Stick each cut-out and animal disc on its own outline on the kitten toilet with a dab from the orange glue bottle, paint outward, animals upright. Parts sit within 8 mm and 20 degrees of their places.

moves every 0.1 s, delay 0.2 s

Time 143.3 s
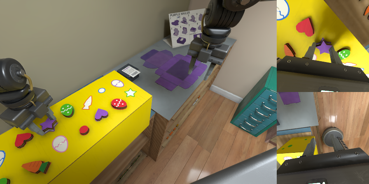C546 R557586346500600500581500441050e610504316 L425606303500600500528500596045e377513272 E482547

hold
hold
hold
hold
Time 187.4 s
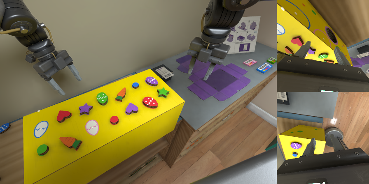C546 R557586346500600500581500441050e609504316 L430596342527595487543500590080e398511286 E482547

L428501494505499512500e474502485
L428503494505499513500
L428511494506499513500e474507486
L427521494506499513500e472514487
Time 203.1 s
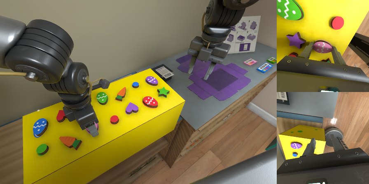C546 R557585346500600500581500441050e609504315 L461606304500600500553500415061e407510289 E482547

hold
hold
hold
L500492500
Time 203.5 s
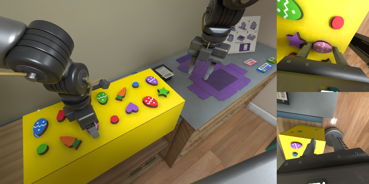C546 R557585346500600500581500441050e609504315 L461606304500600500553500415071e407510289 E482547

L498485500501499500500e498487491
L488479501501493499500e487484485
L474478502501486499460e473487479
L451485505502475497460e452496472
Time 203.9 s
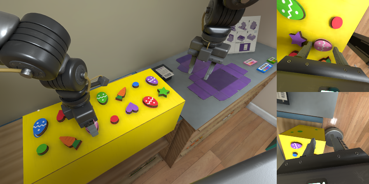C546 R557585346500600500581500441050e609503315 L460601304500600501556500417071e405506286 E482547

L431495507503465497460
L419499507504458497474
L418501506505457497500
L418500504506456499500e447513453
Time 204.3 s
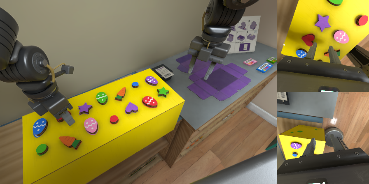C546 R558585346500600500581500441050e610503315 L435597307503600505587500450028e383507273 E482547

L420500502506456500500e457511454
L422499500506457501500e464511456
L421500498506456501500e470513459
L423500494505457502500
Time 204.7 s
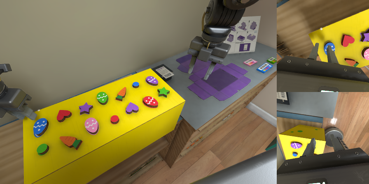C546 R557585346500600500581500441050e609504316 L402597308499599514600500510028e363513254 E482547

L425500491505457503500e483505467
L427499487505456505500e489500472
L430498484504456505500e491501477
L432500479503456506500e491506481
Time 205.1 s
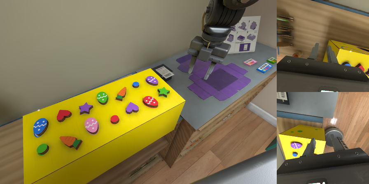C546 R558585346500600500581500441050e610503315 L372597304486598517576499565028e356516240 E482547

L433505476502457506500e492509486
L434520473502456507500e492516492
L437536470501457507500e491522498
L439550466500456507500e491529504
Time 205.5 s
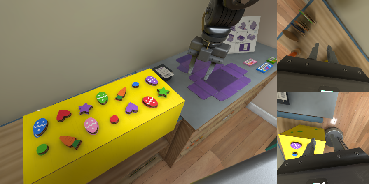C546 R557585346500600500581500441050e609503316 L344600295472596507524500597028e351520233 E482547

L441556465499457507500e491536509
L444558465498458506500e494537514
L451552468498463506500
L465538476498473505500
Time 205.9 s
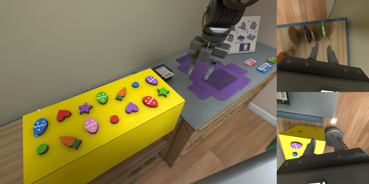C546 R558585346500600500581500441050e610503316 L321622280466593487464501593028e348533235 E482547

L480522486499484503500
L493508496
L499502499500498501500
hold
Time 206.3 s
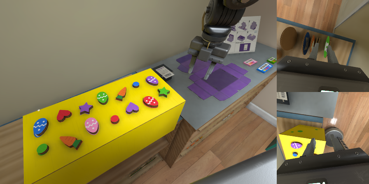C546 R558585346500600500581500441050e610503315 L311633273468592476440500580028e348541240 E482547

hold
hold
L495500507
L490502513
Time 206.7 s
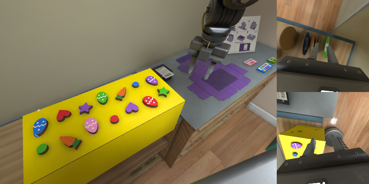C546 R558585346500600500581500441050e610503315 L311633273467591475440500580028e348541240 E482547

L489510515
L491518512
L495525507
L498527502e501522507
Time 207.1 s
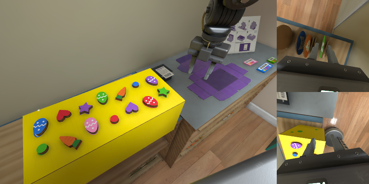C546 R557585346500600500581500441050e609503315 L307637278468591475440500580028e350544247 E482547

L500520500e499519501
L500511499
L500504500
L500502500
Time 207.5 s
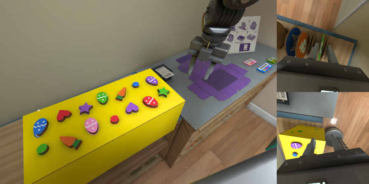C546 R557585346500600500581500441050e610504316 L306646279468591475440500580028e350552249 E482547

hold
L500500500500499500472
hold
hold
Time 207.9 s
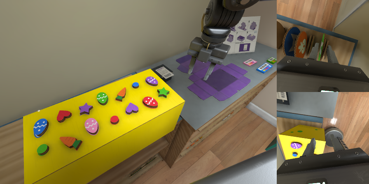C546 R557585346500600500581500441050e609504316 L306646279468591475439500580028e350552249 E482547

hold
hold
hold
hold
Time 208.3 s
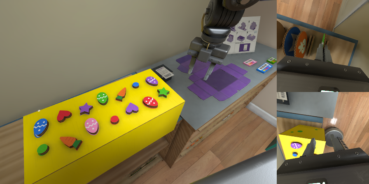C546 R557585346500600500581500441050e609504316 L306646279468591475439500579003e350552249 E482547

hold
L501494500
L501486499
L501470500500501500500
L504455501500503500500
L516443506500511500500
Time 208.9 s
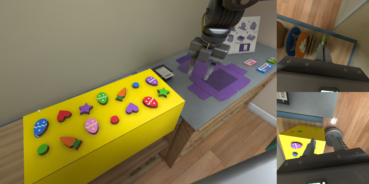C546 R558585346500600500581500441050e610504316 L306643279468591475439500579003e350549247 E482547

L531440510500521500500e498460477
L548438517500532500500e502454476
L561437522499541500500e507449478
L567438524499545499500e510451482
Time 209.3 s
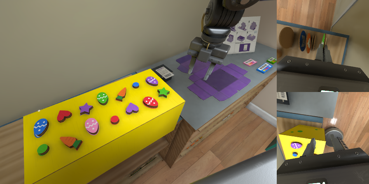C546 R558585346501600500581499441050e610504316 L315620282463591483457499590003e349532238 E482547

L569439524499546499500e515450485
L569439525499546499500e519451487
L570440525499547499500e520456488
L572447525499548499500e517466491
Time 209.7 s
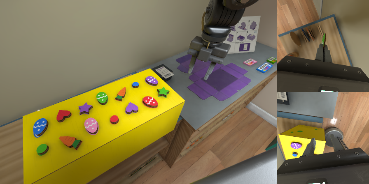C546 R557585346500600500581500441050e609504316 L341594292459591508518500598003e354512231 E482547

L573458524500547499500e514475495
L573476524500547499500e511484502
L574490524500548499500e508493510
L573499523500547499500e506500518
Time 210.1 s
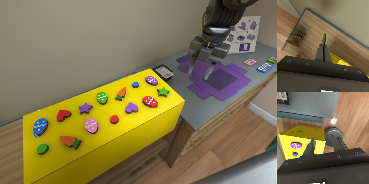C546 R557585346500600500581500441050e609504316 L370574302472591531574500567003e360501229 E482547

L574501523500547499500
L576501522500548499500
L576500521500547499500
L575500520500547499500e516498535
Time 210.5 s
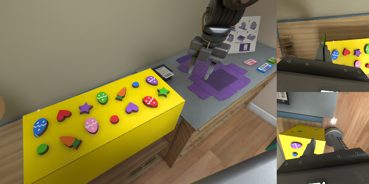C546 R558585346501600500581500441050e610503316 L400573310496591541600501507003e364500238 E482547

L575501519499547499500e521498539
L575501519499548499500e526499543
L573501518500547499500e530501545
L571500517500545498500e535500546
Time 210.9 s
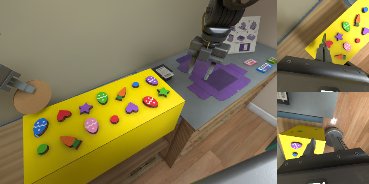C546 R557585346501600500581500441050e609504316 L429573318521592534584501446003e372499253 E482547

L564501514500541498500
L546505510500530499500
L527508506500517499500
L511506502500507499500
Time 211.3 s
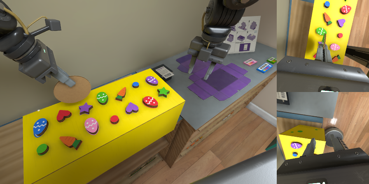C546 R557585346500600500581500441050e609504315 L456573324537592516539500408003e386499269 E482547

hold
hold
hold
hold
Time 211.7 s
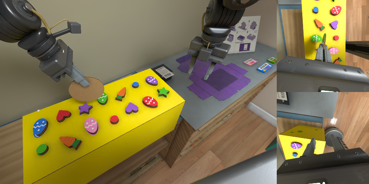C546 R558585346501600500581500441050e610504316 L460575325539591512529500404003e388500272 E482547

L501500501 B500500498
B500500493
B500500485
B500500476
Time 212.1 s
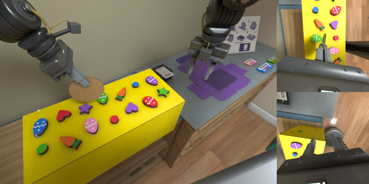C546 R557585346500600500581500441050e610503315 L460575325539591512529500404003e388500272 E482547

B500500468
R502500500 L502500500 B500500460
R502500500 L502500500 B500500453
L501500500500501500500 B500500447
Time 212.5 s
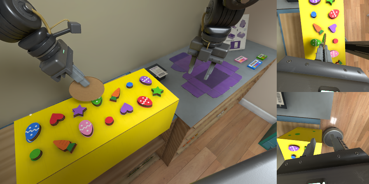C546 R558585346501600500581499441050e611504314 L460575325539591512529500404003e389500274 E482547

R501500499 L501499500 B500500441
B500500435
B500500430
B500500424
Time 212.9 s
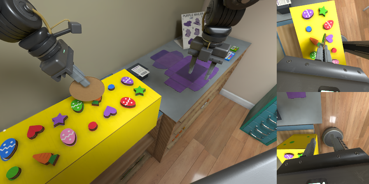C546 R558585346501600500581499441050e612504313 L461575325539591511528500404003e390500275 E482547

R501500499 B500500420
B500500418
L501500499 B500500416
B500500415
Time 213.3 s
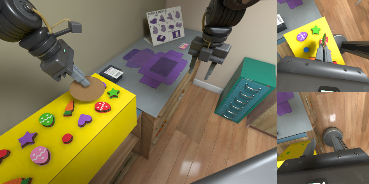C546 R558585346500600500581500441050e613504312 L461575325539591511528500404003e390500275 E482547

B500500414
B500500413
B500500414
B500500415
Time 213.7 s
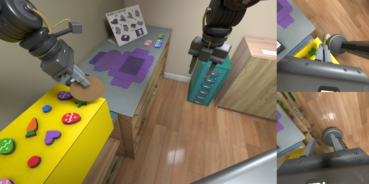C546 R558585346500600500581500441050e613504312 L461575325539591511528500404003e390500276 E482547

B500500417
B500500420
B500500425
B500500428
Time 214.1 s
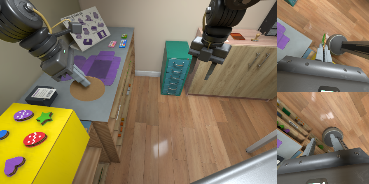C546 R558585346500600500581500441050e613504312 L461575325539591511528500404003e390500275 E482547

B500500434
B500500440
R499499500 B500500446
B500500453
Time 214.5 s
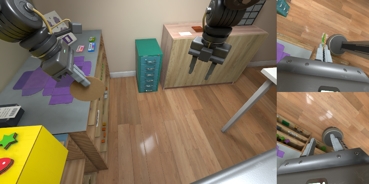C546 R558585346500600500581500441050e612504313 L461575325539591511528500404003e389500274 E482547

L498500500 B500500461
R499500500 B500500468
B500500476
L499500499 B500500484
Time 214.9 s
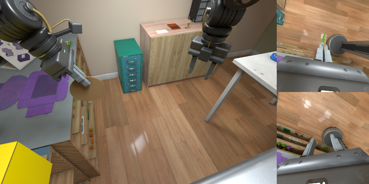C546 R558585346500600500581500441050e611504314 L460575325539591511528500404003e388500273 E482547

R498500500 B500500492
B505500498
B518500500
B534500501
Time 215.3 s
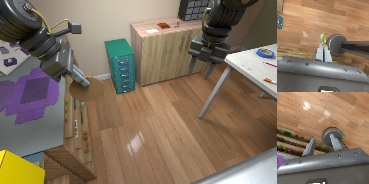C546 R557585346500600500581500441050e609504316 L460575325539591511528500404003e387500272 E482547

L498502505 B548500500
B556500501
B560500500
B556500500
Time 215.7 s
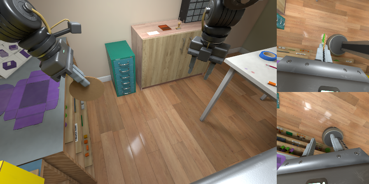C546 R557585347500600500581500441050e608504320 L460575325539591512529500404003e386500276 E482547

B547500500
B535500500
B519500500
B505500502
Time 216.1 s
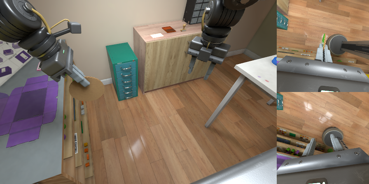C547 R558585346501600499581499441050e609503316 L460576325539591511528499404003e388500272 E482547

B499500506
B499500513
B500500520
B500500526
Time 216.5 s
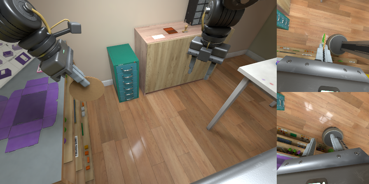C546 R557585347500600500581500441050e608504317 L460575325539591511528500404003e387500271 E482547

R497501503 L497502503500499500500 B500500532
B500500538
B500500544
B500500549
